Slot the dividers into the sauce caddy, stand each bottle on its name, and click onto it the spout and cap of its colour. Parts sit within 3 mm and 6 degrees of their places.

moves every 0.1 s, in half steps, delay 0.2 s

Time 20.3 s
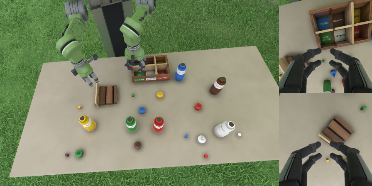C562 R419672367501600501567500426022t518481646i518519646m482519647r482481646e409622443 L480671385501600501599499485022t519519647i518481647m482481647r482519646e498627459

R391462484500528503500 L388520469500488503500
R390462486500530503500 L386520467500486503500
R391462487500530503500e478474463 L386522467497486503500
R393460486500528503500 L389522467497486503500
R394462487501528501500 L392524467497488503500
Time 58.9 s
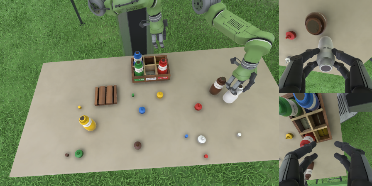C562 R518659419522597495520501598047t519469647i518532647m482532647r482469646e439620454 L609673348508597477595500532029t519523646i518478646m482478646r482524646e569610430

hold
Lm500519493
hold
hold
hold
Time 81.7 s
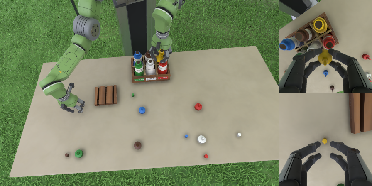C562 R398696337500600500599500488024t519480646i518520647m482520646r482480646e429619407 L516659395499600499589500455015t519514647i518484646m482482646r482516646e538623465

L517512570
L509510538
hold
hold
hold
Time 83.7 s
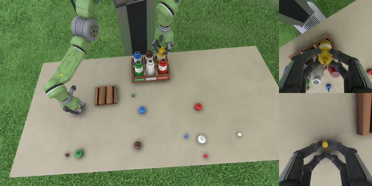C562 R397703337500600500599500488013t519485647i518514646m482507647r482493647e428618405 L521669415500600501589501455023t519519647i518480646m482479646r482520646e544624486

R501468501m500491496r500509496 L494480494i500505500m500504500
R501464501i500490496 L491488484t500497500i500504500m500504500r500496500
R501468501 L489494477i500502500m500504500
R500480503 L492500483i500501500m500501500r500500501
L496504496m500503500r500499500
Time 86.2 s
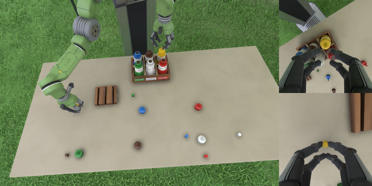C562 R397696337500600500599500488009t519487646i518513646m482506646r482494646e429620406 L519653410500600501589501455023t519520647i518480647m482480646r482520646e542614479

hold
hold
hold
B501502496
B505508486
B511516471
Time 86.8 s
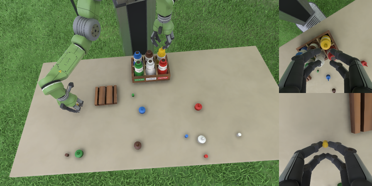C562 R397695337500600500599500488009t519487646i518513646m482506646r482494646e429620407 L519653410500600501589501455023t519520647i518480647m482480646r482520646e542614479

B517524456
B522531443
B527536433
B530540427
B531541424
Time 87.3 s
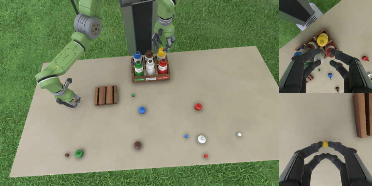C562 R391695346500600500597500477009t519487646i518513646m482506646r482494646e431620411 L520652405500600501583501445023t519520647i518480647m482480646r482520646e552614470

B530540424
B528537428
B525533437
B521528448
B515521461
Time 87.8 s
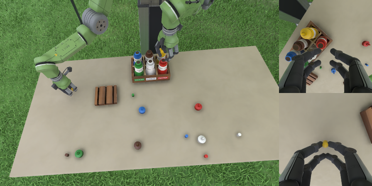C562 R383695367500600500588500452009t519487646i518513646m482506646r482494646e438620419 L522653389500600501566501425023t519520647i518480647m482480646r482520646e570614444

B509513476
hold
hold
hold
hold
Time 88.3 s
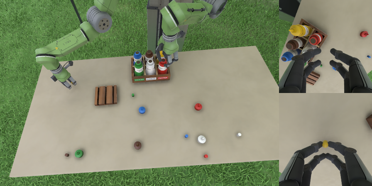C562 R380695377500600500581500441009t519487646i518513646m482506646r482494646e441620422 L522653381500600501556501417023t519520647i518480647m482480646r482520646e576614431

hold
L506500497
hold
hold
hold
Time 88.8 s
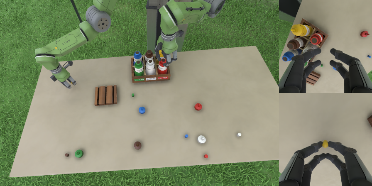C562 R380695377500600500581500442009t519487646i518513646m482506646r482494646e441620422 L521653382500600501556501417023t519520647i518480647m482480646r482520646e575614431

R524484499500492500500 L513500479499494501500t500501500i500499500m500499500r500501500
R550468494500484500500e518512505 L528504448499488501500t500505500i500495500m500495500r500505500e492496491
R578458486500478500500e555528517 L543512420497482503500e486498483
R594452483499472501500 L552518407496480504500
R607458482500468500500 L555526401496478504500
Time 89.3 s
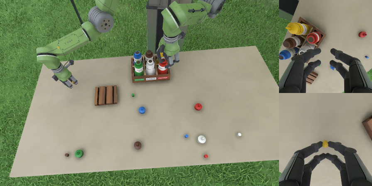C562 R384693376501600500584500446009t519487646i518513646m482506646r482494646e445621423 L523653377500600501560501420026t519521647i518479647m482479646r482521646e575614430

R607458482500466500500 L554530400496478504500
R611466486501466499500 L552534401494476503500
R611468489500466497500 L551534402494478503500
R611468492500464497500 L552534401494478503500
R612468493501464499500 L554534400493478501500
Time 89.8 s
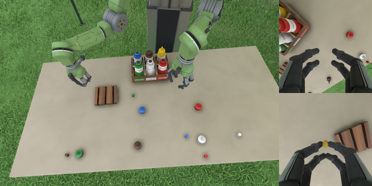C562 R410682372499600500596501471009t519487646i518513646m482506646r482494646e461628429 L536660352496600498574501433033t519525647i518476647m482475646r482525647e571617421

R613470494501464499500 L553534402493478501500
R615474496500464497500 L553536402493480501500
R615476499500464497500 L553538405494480503500
R613476503501466499500 L553540405493480501500
R611474510501468499500 L551544405493480501500
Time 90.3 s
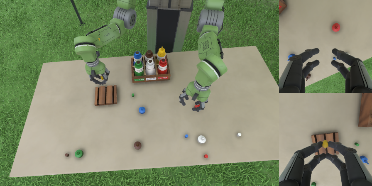C562 R438674370499600500600501502009t519487646i518513646m482506646r482494646e472630437 L550669326495600494585501448033t519525647i518476647m482475646r482525647e570619405

R610472520500470497500 L548550408493480501500
R605468532500470497500 L540554418493480501500
R601464545500470497500e510478548 L533558430494482500500e504492463
R596460552499472499500e506466552 L520556451494486500500e504482449
R595460556501472499500e501478533 L509550469496488501500e501478460
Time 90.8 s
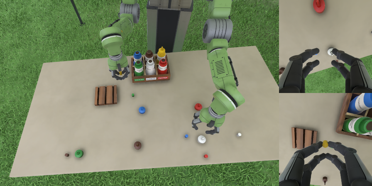C562 R466667373499600500596501529009t519487646i518513646m482506646r482494646e478629446 L562682302495599490593501463033t519525647i518476647m482475646r482525647e572615386

R593462558501470499500 L502530484
R593466558500470497500
R593468558500470497500
R596474561501470499500
R597480562501470499500
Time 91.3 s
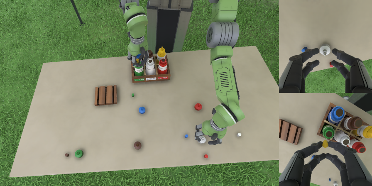C562 R490657386499600499585501553009t519487646i518513646m482506646r482494646e477623457 L565692294496599487596501471033t519525647i518476647m482475646r482525647e573611377

R596484563501472499500
R590492566501474499500e475468499 L499500501e499502499
R583502570501474499500 Le499500499
R565508563502478496500e480488494 Le499500499
R545510551502484496500
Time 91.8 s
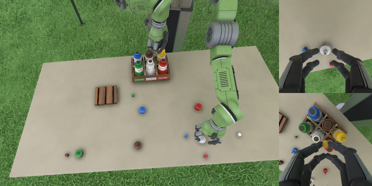C562 R514653402499600499569501572009t519487646i518513646m482506646r482494646e471617460 L565692294496599487596500471033t519525647i518476647m482475646r482525647e572612377

R523508530501492499500
hold
hold
hold
hold
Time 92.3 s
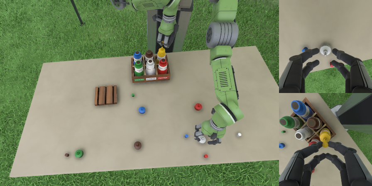C562 R524654412499600500560501580009t519487646i518513646m482506646r482494646e468615458 L565692294496599487596500471033t519525647i518476647m482475646r482525647e572612377

hold
R499502501 L499496501
hold
hold
L499498501
hold
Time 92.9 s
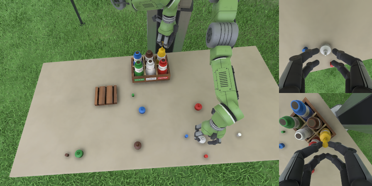C562 R524655412500600500560500580009t519487646i518513646m482506646r482494646e468616458 L565692294496599487596500471033t519525647i518476647m482475646r482525647e572612377

R501502501 Le500516503
R501512501
R501524501499498499500
R500526500
R500528500t500504498i500492497m500494497r500506497
R501518501t500502499i500497499m500498499r500502499
R500510503t500499500i500501500m500501500r500499500
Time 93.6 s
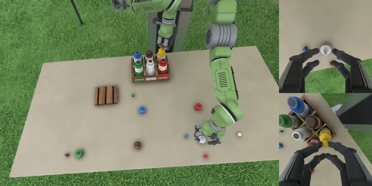C562 R524659411500600499559500580009t519487646i518513646m482506646r482494646e468619459 L565692294496599487596500471033t519525647i518476647m482475646r482525647e572614378

R500502503t500499500i500502500m500501500r500499500
Rt500498500i500502500m500502500r500498500
R499496501t500498500i500502500m500502500r500498500
R500496503t500495500i500505500m500507500r500493500
R500490503m500510500r500490500
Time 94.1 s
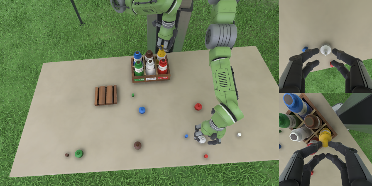C562 R525661411501600499559500580013t519485646i518515646m482508646r482492646e467620459 L565692294496599487596500471033t519525647i518476647m482475646r482525647e572614378

R500484503t500503500i500497500m500498500r500502500 L500502503
R500478503i500496500m500496500r500504500 L500516503
R499476501m500496500r500504500 L500530503499500499500
R499480501t500505500i500495500m500496500r500504500 L500538503
R499488501t500505500m500496500r500504500 L500536503t500497500i500503500m500502500r500497500
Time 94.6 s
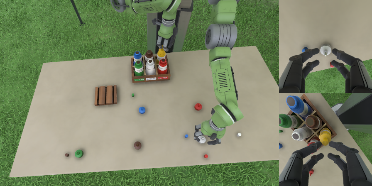C562 R524658411501600499559500580015t519485646i518516646m482511646r482489646e468619459 L565693294496599487596500471033t519525647i518476647m482475646r482525647e572614378

Ri500496500 L499526501500500500500t500495500i500506500m500504500r500495500
R500498503t500505500i500495500m500496500r500504500 L500516503t500495500
R500500503t500505500i500495500 L500508503t500495500i500506500m500504500r500495500
R500502503i500495500m500497500r500503500 L500504503t500495500i500506500m500504500r500495500
R500506503t500501500i500497500m500499500r500501500 L500502503t500495500i500506500m500504500r500495500
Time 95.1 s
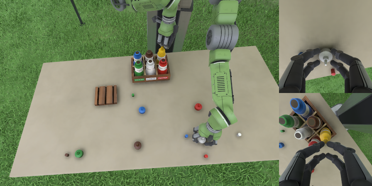C562 R524655411501600499559500580003t519491646i518510646m482507647r482493647e468617458 L565702294496599487596500471025t519520647i518480647m482478646r482521647e572612375

R500508503t499504498i500494497m500492497r500507497 L500502503t500497500i500501499m500504500r500501500
R499516501t499507496i500489495m500487494r500513494 L500504503t500498499i500504498m500502499r500498499
R500522500t500505498i500494497m500492496r500508496 Lt500495498i500509497m500506498r500492498
R500528500t500504498i500495498m500493497r500507497 L500504503t500493497i500512496m500509497r500488496
R499540501t500506498i500492497m500490496r500510496
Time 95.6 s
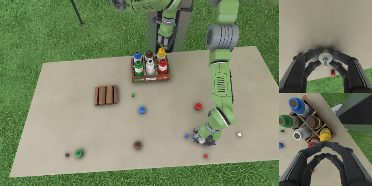C562 R524657412501600499559500580000t518494646i518507646m482506647r482494647e468618459 L565702294496599486596500471018t519517647i518483647m482481647r482519647e572612374

R497540503
R496536504 L500498500
R501500499500500500500 L501502499
hold
hold
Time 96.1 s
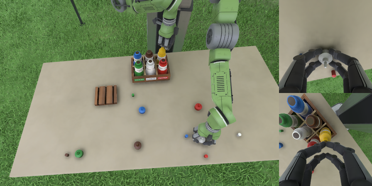C562 R525658411500600499560501580000t519495645i518508645m482506647r482494647e469619458 L564702295496599486596500471015t519516646i518484646m482483646r482517646e572611374

hold
hold
R499498501 L500500503
R497490500 L500496503
R493476496499506499500 L497480508500504500500
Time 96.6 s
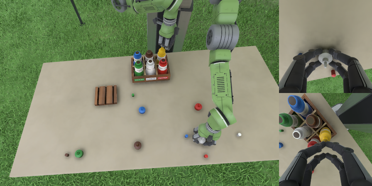C562 R525658411500600499559500580000t518495646i518507646m482506647r482494647e469619458 L565703294496599486596500471015t519516646i518484646m482483646r482517646e572612374

R485464487499512499500i500491496m500489495r500511495 L491462520500508500500i500508498m500507498r500492498
R467468474500522500500t500506497i500490496r500512495 L476448542500514500500t499496499i500507498m500505498r500494498
R447478459500528500500 L463442563500520500500i500508498m500506498r500492498
R426488446500534500500 L453444578500524500500t500495498i500510497m500507498r500491497
R414494436500538500500 L448448588500526500500t500493497m500509497r500490496
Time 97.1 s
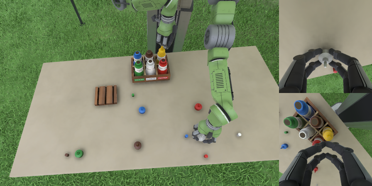C562 R522652407501600499566500575000t518495646i518507646m482506647r482494647e469616459 L563696298496599487594500466016t519516646i518484647m482482646r482517646e572617381

R407498431500540500500t500503499i500494498m500492497r500508497e527486502 L444454592500528500500i500510496e496520548
R406500430499538501500t500502499i500496498m500494497r500506497 L442458593501528501500e495522576
R407502431499538501500 L442456593501526501500r500491497e497516572
R407504431499538501500i500496498m500494497r500506497 L445454596501526501500
R406502432499538501500 L445450593501526499500
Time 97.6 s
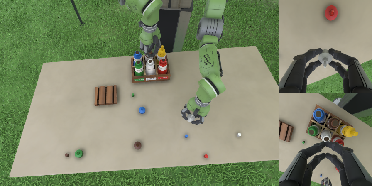C562 R500650391502600500587499550000t518495646i518507646m482506647r482494647e475613460 L549683319493599487584499446015t519515646i518484647m482482646r482517646e570625402

R406504432500538503500m500495497r500505497 L444456595501526499500
R404502431500540503500 L441460595503528500500
R403502432499538501500e492482436 L441464597501530501500e502502526
R404500439499538501500 L442464596501528501500
R405496447499538501500m500495498 L444460598501528501500
